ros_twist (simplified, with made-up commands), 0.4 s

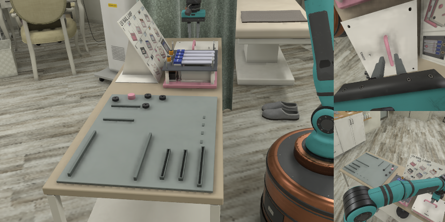R 758 -114 105, 0 0 -100, 91 41 0, 27. Camera -36 1363 610, 48 -73 -48, -85 -53 -5

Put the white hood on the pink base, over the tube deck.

twist: {linear: {x: -0.001, y: -0.001, z: -0.015}, angular: {x: 0.00, y: 0.00, z: 0.00}}
gripper: {position: 0.038}
